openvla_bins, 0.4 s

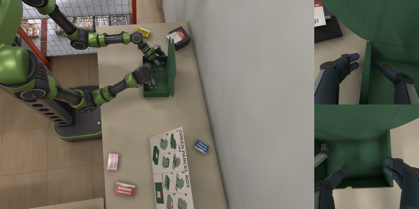R -18 -154 1295, 29 27 92, 8 95 -31, 75, tips 0 -47 146, 12 46 147, -12 46 146. L 39 -303 1437, 69 17 70, 8 95 -31, 32, tips 0 25 145, 12 -24 146, -12 -25 147. Base. Camera 2103, 8 -31 -95

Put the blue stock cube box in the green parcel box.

89 142 105 131 134 105 129 128 134 128 128 123 128 128 123 128 120 112 81 128 128 128 67 128 128 128 128 128 128 128 128 128 128 128 128
